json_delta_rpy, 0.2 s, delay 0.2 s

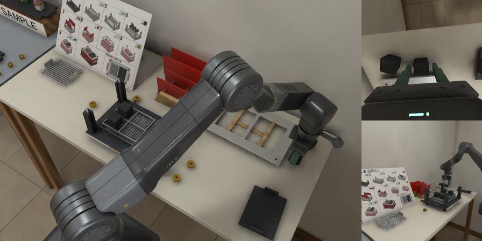R 649 -334 30, 0 0 -100, -100 0 0, 56. Base. Camera -95 -343 984, 53 33 -78, 55 -84 2

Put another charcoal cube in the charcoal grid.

{"arm": {"position": {"x": -0.5, "y": -0.5, "z": -0.5}, "grip": 0.27}}
